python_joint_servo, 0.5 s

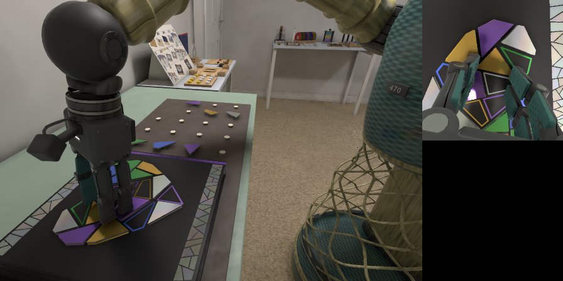R joints 114 -3 51 68 -54 -60 14, 870 184 849, 12 4 -99, 66 -75 5, 47. Torso joints 511. Camera 743 477 1110, -13 -86 -50, -99 15 0
arm.servo_j([1.989, -0.047, 0.885, 1.191, -0.945, -1.055, 0.241])
arm.gripper.move(0.047)
torso.move(0.511)

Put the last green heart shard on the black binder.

arm.servo_j([2.011, 0.016, 0.889, 1.195, -0.886, -1.165, 0.242])
torso.move(0.510)
